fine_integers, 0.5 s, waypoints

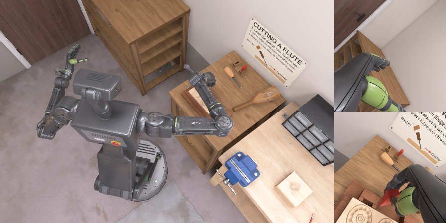R 451 -425 999, 8 0 -100, 76 -65 6, 1, tips 0 43 119, 21 55 124, 4 64 128, -12 49 119, -28 56 109. L 457 343 1097, 71 -71 5, -70 -71 -10, 96, tips 15 12 123, 21 -106 124, 4 -106 125, -13 -107 122, -28 -104 102. Base. Camera -352 -386 2278, 40 11 -91, 21 -98 -2
45144,-42488,99905,28200,12946,1086,111,-40,4327,11902,2099,5469,12402,426,6406,12757,-1217,4901,11939,-2787,5633,10915,45749,34314,109701,17001,-8086,18663,9600,1502,1197,12309,2111,-10565,12424,398,-10619,12530,-1256,-10690,12154,-2815,-10437,10222,0,0,0

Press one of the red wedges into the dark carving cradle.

46764,-40469,97259,28338,5025,1474,0,2856,8324,9105,1968,3337,11281,566,3588,11053,-1231,5024,11998,-2795,5626,10916,45773,34336,109691,17012,-8077,18647,9600,1500,1195,12310,2112,-10562,12425,398,-10615,12531,-1257,-10692,12153,-2816,-10436,10223,9,0,0
